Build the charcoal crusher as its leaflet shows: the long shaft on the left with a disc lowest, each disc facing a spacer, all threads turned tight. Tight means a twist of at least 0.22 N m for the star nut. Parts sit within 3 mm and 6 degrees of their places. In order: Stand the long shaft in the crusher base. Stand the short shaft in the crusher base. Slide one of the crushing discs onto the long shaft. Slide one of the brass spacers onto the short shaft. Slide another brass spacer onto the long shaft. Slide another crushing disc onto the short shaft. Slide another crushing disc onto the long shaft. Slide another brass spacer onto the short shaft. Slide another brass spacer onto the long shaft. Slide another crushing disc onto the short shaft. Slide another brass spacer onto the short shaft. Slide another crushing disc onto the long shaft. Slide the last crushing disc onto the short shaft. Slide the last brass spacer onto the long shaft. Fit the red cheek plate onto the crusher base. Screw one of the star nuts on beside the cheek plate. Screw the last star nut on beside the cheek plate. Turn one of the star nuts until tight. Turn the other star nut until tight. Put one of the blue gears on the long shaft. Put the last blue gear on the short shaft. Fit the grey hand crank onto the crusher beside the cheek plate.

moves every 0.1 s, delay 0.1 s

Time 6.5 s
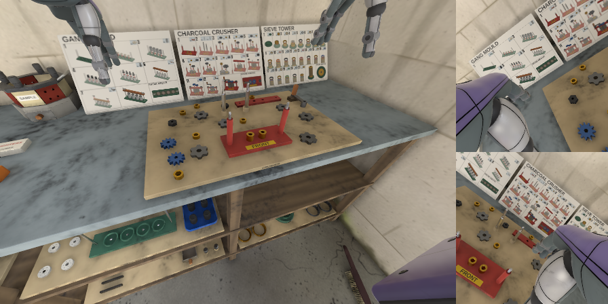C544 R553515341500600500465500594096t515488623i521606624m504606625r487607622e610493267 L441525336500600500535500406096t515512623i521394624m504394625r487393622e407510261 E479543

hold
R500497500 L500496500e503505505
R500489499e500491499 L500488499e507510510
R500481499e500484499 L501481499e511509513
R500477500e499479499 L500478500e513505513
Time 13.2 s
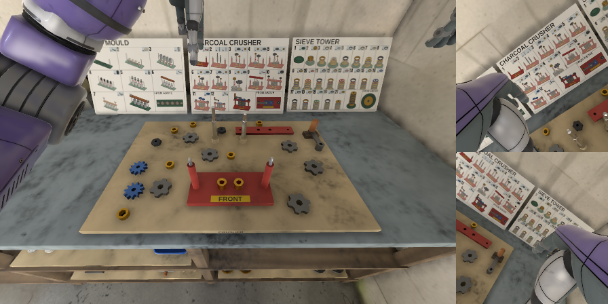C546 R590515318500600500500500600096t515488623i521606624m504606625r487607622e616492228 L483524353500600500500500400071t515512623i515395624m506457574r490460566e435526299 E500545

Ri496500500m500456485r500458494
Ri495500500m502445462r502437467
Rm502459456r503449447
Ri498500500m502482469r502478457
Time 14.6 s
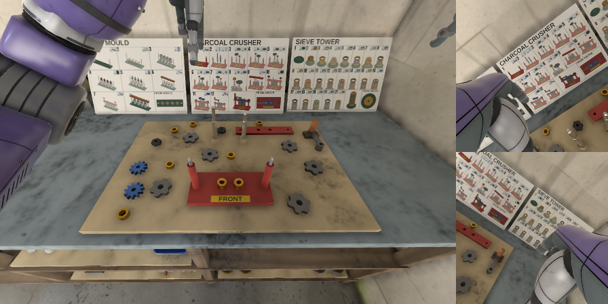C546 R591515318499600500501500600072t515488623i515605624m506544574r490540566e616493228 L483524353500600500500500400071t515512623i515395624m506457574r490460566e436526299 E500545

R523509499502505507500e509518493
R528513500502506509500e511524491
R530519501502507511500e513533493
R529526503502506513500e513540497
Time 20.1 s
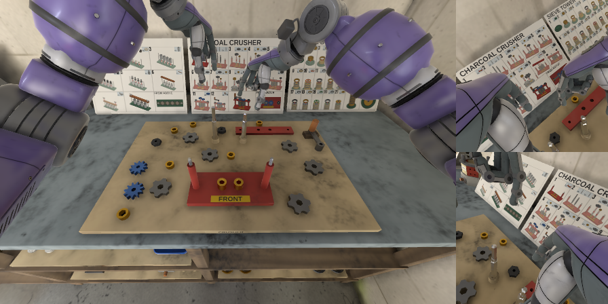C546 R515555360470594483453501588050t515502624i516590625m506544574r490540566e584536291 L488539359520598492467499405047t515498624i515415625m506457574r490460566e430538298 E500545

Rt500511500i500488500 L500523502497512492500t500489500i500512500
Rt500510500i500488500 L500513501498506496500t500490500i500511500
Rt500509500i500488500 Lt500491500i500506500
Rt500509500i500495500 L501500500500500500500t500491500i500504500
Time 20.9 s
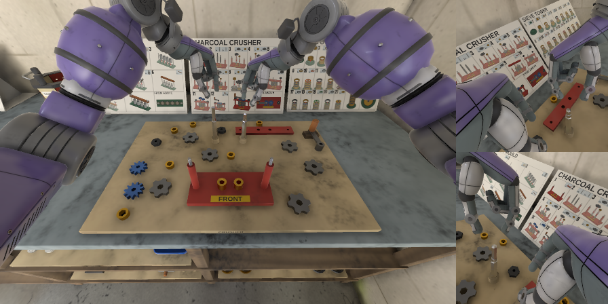C546 R515555360470594483453501588016t515524624i516568625m506543574r490540566e584536291 L489549361530594483450500413018t515480625i515435625m506457574r490460566e429546296 E500545

Rt500506499i500496499m500500499r500500499 L499506500t500495500m500500501
Rt500502500i499500500m500500501r499500500 L498516500t500497499i500502500m500500499
Rt500503499i500497499m500500501 L498526500t500491498i501509498m500500497r500500498
Rt500506499i500494499m500500498r500500499 L499530500t500498500i500501500m500500499r500500501
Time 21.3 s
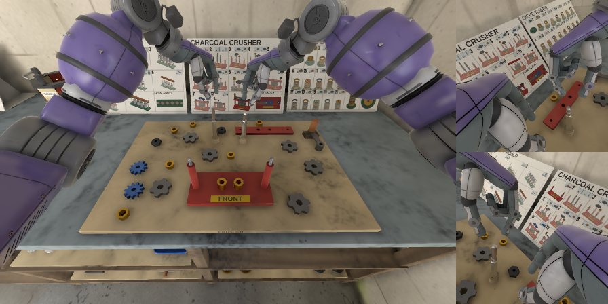C546 R515555360470594483453501588011t515528624i516564625m506543574r490540565e584536291 L489553361530594483450500413013t515474624i515434625m506457575r490460566e429548295 E500545

Rt500500501i500501500m500501500r500500501 L499532501t500494499i500504499m500500499r500500499
L499532500t500503501i499494501m500500502r500500501
Ri499505501m500500502r500500501 L500531500r500500501
Rt500499500 L500529500i499497501
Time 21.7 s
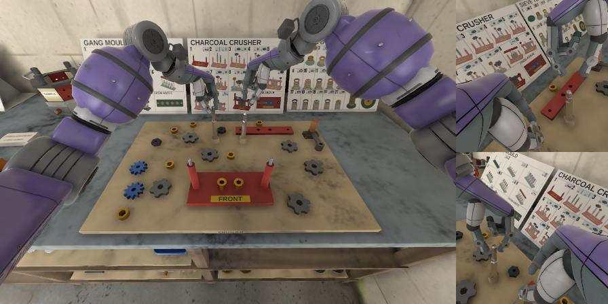C546 R515555360470594483453501588010t515529625i516564625m506544574r490540566e584536291 L488566361529594483450500413006t515469623i516438624m506457573r490460565e427556292 E500545

L500523500t500496501i500503501
L500516500t500495500
L500508500t500494500i501506500
Lt500495500i501507500
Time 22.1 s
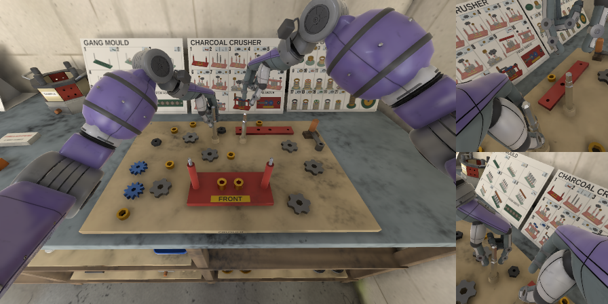C546 R515555360470594483453501588012t515528625i515566625m506544575r490540566e584536291 L488576361530594483450500413007t515469625i515437626m506457575r490460566e427561290 E500545

Lt500496500i501507500
Lt500497499i501504499
Lt500490496i501510495m500500497r500500498
Lt501484494i502515493r500500497
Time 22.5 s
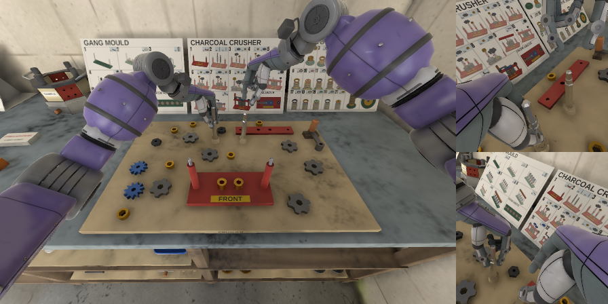C546 R515555360470594483453501588012t515528625i515566625m506544575r490540566e584536291 L488577361530594483450500413003t515467625i516441627m506457575r490460566e427562290 E500545

L500495500t502483493i503516493m500500497
L500486500t502483494i503516494m500500497r500500497
L501481500m500500497r500500497
L501481500m500500497
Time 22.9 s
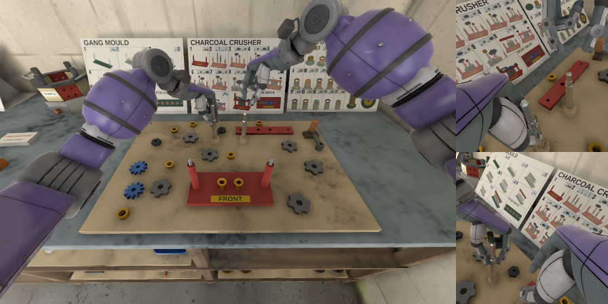C546 R515555360470594483453501588012t515528625i515566625m506544575r490540566e584536291 L488575361529594483450500413001t515465624i517442625m506456571r490460563e427560290 E500545

L500486500m500500497r500500497
hold
Lt503484495m500500497r500499497
hold
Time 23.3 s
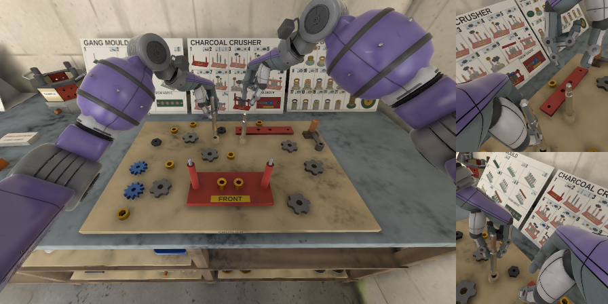C546 R515555360470594483453501588012t515528625i515566625m506544575r490540566e584536291 L488569361529594483450500413001t515465624i517442625m507456567r490460559e427558292 E500545

Lm500500497r500499498
L501497493500499500500
L502492483
L504490472500498501500m500499499r500499499
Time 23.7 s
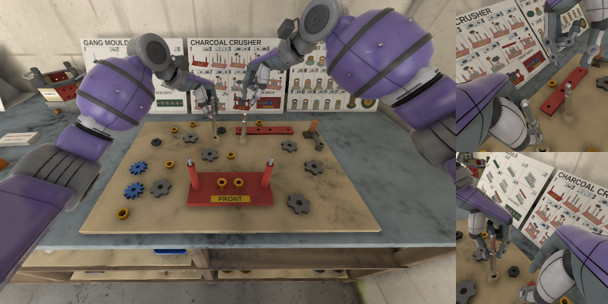C546 R515555360470594483453501588012t515528625i515566625m506544575r490540566e584536291 L489569360530594483450500413001t515465624i517442625m507456564r490458557e427558291 E500545

L506491461
L507493455499498500500e483510488
L507495452499498500500e483509487
L507496452499498500500
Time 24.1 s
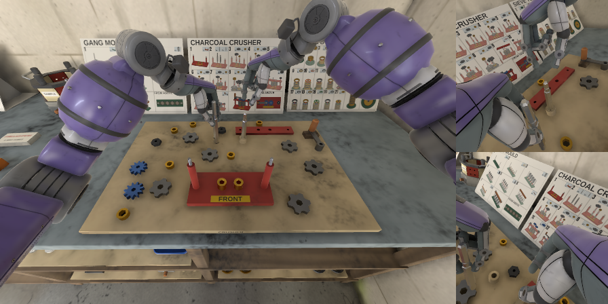C546 R515555360470594483453501588012t515528625i515566625m506544575r490540566e584536291 L491565344529594484453500412001t515465624i517442625m507455563r490457556e421562287 E500545

L507496452499498500500
L507496453499498501500
L507496455499498501500
L506498463499498500500
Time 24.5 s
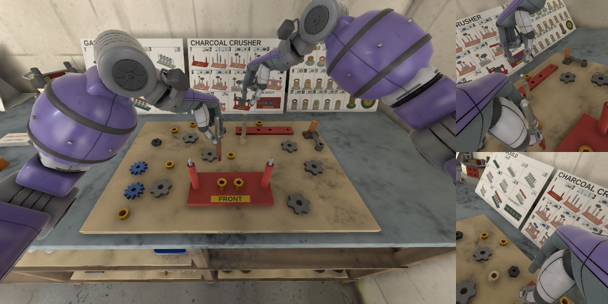C546 R515556360470594483453501588012t515528625i515566625m506544575r490540566e584537291 L494563323529594485456499410001t515465624i517442625m507455563r490457556e416565283 E500545

L504501473
L502501485
L501500494
L500500499500500500500
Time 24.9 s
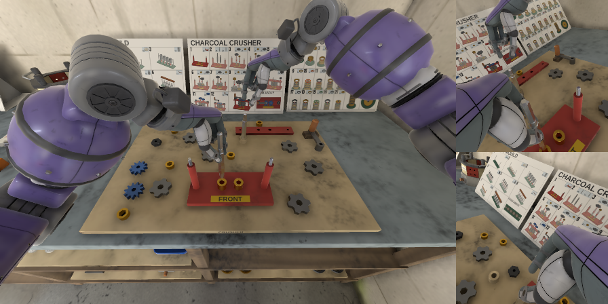C546 R515556360470594483453501588012t515528625i515566625m506544575r490540566e584537291 L496563311530594485458499409001t516465624i517442625m507455563r490457556e415567281 E500545

hold
hold
R500507501 L500502501500501500500
R500518503 L500507501500502500500
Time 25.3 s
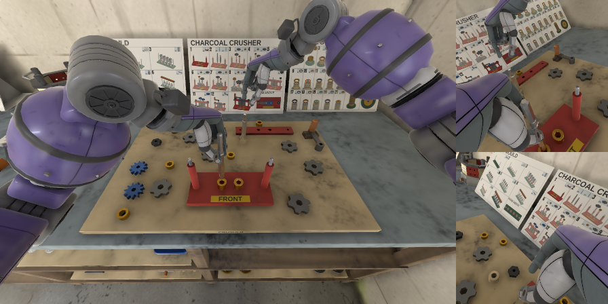C546 R515556360470594483453501588012t515528625i515566625m506544575r490540566e584536291 L495563311530594485458499409001t516465624i517442625m507455563r490457556e415567281 E500545

R500527503500499501500 L500510501499502500500
R499532502 L500511501499502500500
R500533501 L500512501
R500531500t500501500i500499500 L500514501t504484494
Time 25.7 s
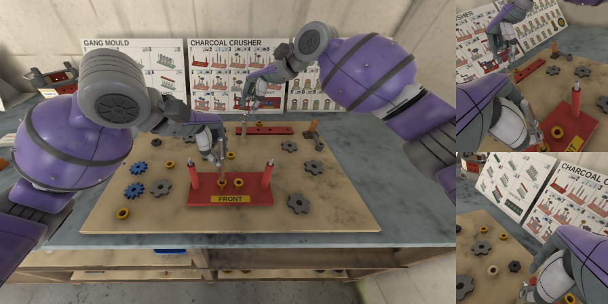C546 R515566361470594483452501588012t515528625i515566625m506544575r490540566e584542291 L496567311529594484455498410001t516465624i517442625m507455563r490457556e414569279 E500545

R500525499t500506500i501495500 L500513500
R500518499500499500500 L500513500
R500510500t500505500i500495500 L500509499
Rt500505500i500495500
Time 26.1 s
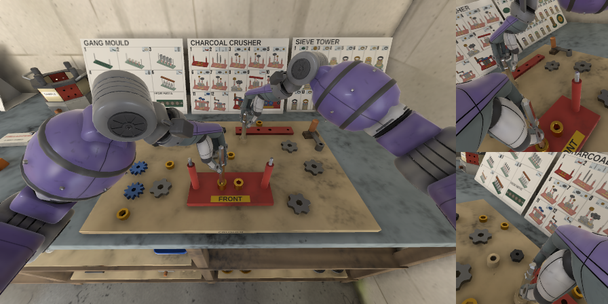C546 R515577361470594483452500587006t515532625i516563625m506543575r490540566e584548289 L496573311529594484455498411001t517465624i517442625m507455563r490457556e413572276 E500545

Rt500505500i500495500
Rt500502499i500498499 L500500500
Rt500508497i501492497m500500498r500500498
Rt501514494i502486494m500500497r500500497
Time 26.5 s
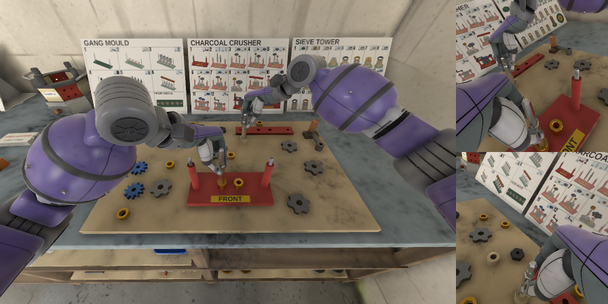C546 R515578361470594483451500587002t515534625i515560626m506543575r490540566e584548289 L496574311529594484455498411001t517465624i517442625m507455563r490457556e413573276 E500545

R500495500t502517494i503483494r500500497e502494501
R500486500i503484494m500500497r500500497 Lt501484494
R500480500m500500497r500500497
R500481500m500500497r500500497
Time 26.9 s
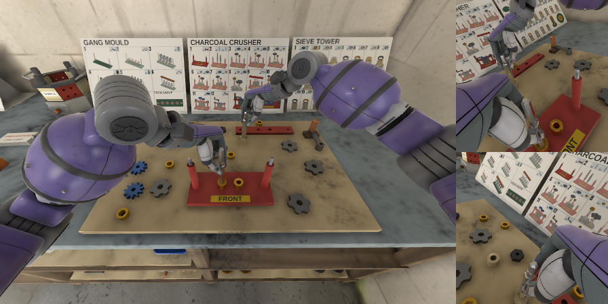C546 R515575361470594483451500587001t515535624i516559625m506544572r490540563e585546289 L496574311529594484455498411001t517465624i517442625m507455563r490457556e413573276 E500545

R500486500m500500497r500500497
hold
Rm500500497r500501497
hold
